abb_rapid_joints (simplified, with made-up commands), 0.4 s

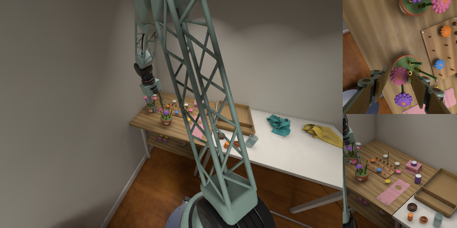R joints 1 34 106 -19 44 2, 753 -91 181, -4 -22 -97, 20 -96 21, 56. Torso joints 101. Base. Head -28 40. Camera 55 170 740, 68 -36 -64, -47 -88 0
MoveAbsJ [1.2,34.1,106.0,-19.0,43.8,1.8], v10, fine, tool0;
g_MoveTo 56.5;
Set_torso [100.6];
Set_base [0.0,0.0,0.0];
Set_head [-28.0,39.9];

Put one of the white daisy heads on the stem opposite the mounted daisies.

MoveAbsJ [1.6,32.6,102.9,-17.2,47.9,-1.1], v100, fine, tool0;
Set_base [0.1,0.0,0.0];
